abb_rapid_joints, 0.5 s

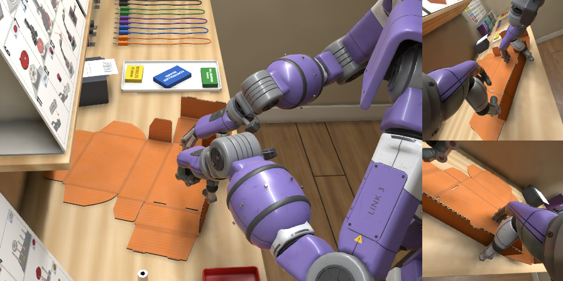R joints 40 27 -55 112 2 -82 58, 420 -55 18, -2 -1 -100, 100 2 -2, 88, tips 16 -5 125, 21 98 125, 4 99 125, -12 98 122. L joints 29 46 -33 125 39 -59 7, 400 118 84, 9 -6 -99, -75 66 -10, 18, tips 17 -24 106, 17 -70 108, 6 -44 74, -10 -40 66. Torso joints 482. Base. Camera 176 978 909, 18 -76 -62, -97 -26 4
T_ROB_R: MoveAbsJ [39.9,26.5,-55.1,112.4,2.1,-81.9,57.7], vmax, fine, tool0;
T_ROB_R: g_MoveTo 88.1;
T_ROB_R: Set_thumb [15.6,-4.8,124.8];
T_ROB_R: Set_index [21.1,97.8,125.3];
T_ROB_R: Set_middle [4.0,98.9,125.0];
T_ROB_R: Set_ring [-12.4,98.5,122.0];
T_ROB_L: MoveAbsJ [29.0,46.1,-32.9,125.3,38.7,-58.7,6.9], vmax, fine, tool0;
T_ROB_L: g_MoveTo 17.8;
T_ROB_L: Set_thumb [16.6,-23.9,106.3];
T_ROB_L: Set_index [17.1,-70.0,107.7];
T_ROB_L: Set_middle [6.1,-43.5,74.1];
T_ROB_L: Set_ring [-9.9,-40.2,66.1];
Set_torso [481.6];
Set_base [0.0,0.0,0.0];

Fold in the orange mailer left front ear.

T_ROB_R: MoveAbsJ [40.2,26.0,-55.0,109.6,5.6,-81.8,56.5], vmax, fine, tool0;
T_ROB_R: g_MoveTo 69.1;
T_ROB_R: Set_thumb [15.2,0.3,125.6];
T_ROB_R: Set_index [21.1,91.8,126.3];
T_ROB_R: Set_middle [4.5,95.9,124.9];
T_ROB_R: Set_ring [-12.4,91.0,122.0];
T_ROB_L: MoveAbsJ [20.1,44.6,-32.8,120.1,27.0,-48.9,13.4], vmax, fine, tool0;
T_ROB_L: g_MoveTo 16.4;
T_ROB_L: Set_thumb [16.6,-25.8,106.3];
T_ROB_L: Set_index [17.1,-68.2,107.6];
T_ROB_L: Set_middle [6.2,-43.7,74.2];
T_ROB_L: Set_ring [-10.0,-40.2,66.3];
